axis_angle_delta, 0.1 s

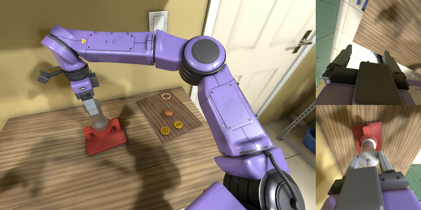R 545 -59 193, 0 0 -100, -99 14 0, 57. L 439 390 216, 0 0 -100, 0 -100 0, 94. Base. Head -35 44. Camera 118 -47 541, 59 -41 -70, -57 -82 0

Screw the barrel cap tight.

right position: -0.1 0.1 -0.1; rotation: 0.00 0.00 -1.00 38.0; gripper: 4.7
left position: 0.0 0.0 0.0
base: 0.0 0.0 0.0
